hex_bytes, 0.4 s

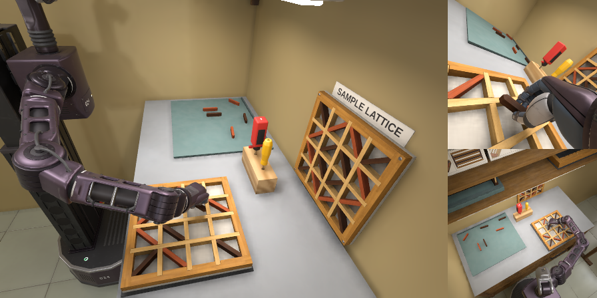R -61 556 447, 8 97 23, 55 -23 81, 8, tips 13 28 104, 20 48 105, 6 49 105, -9 35 49, -18 34 44. Base. Camera 614, 3 61 79, 100 -5 0

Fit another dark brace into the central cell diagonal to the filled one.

7F77E785E7BE84885DFFF800800800800800800800800800800800800800800800800800800
